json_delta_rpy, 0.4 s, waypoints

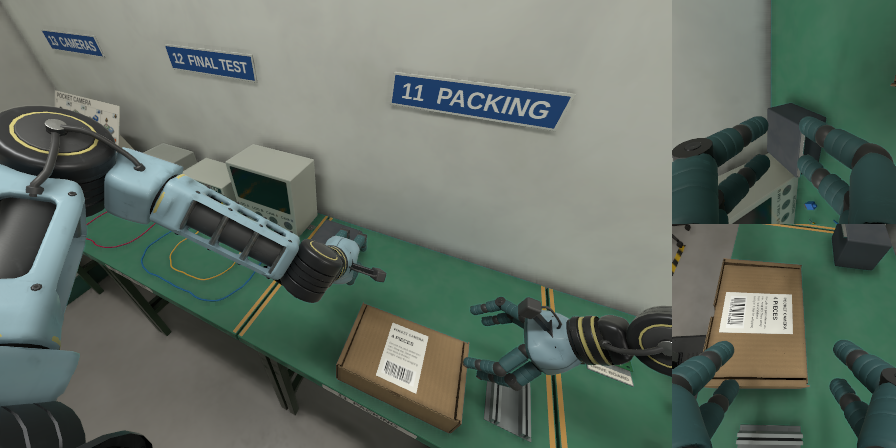R 422 -139 165, 14 66 -74, 99 -9 11, 79, tips 18 -48 131, 19 47 131, -19 48 132, -19 -48 131. L 527 122 181, 76 -7 -64, -64 6 -77, 24, tips 19 20 131, 19 -20 131, -19 -20 131, -19 20 131. Base. Camera 133 26 634, 70 24 -67, 32 -95 0

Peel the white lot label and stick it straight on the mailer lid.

{"done": true}
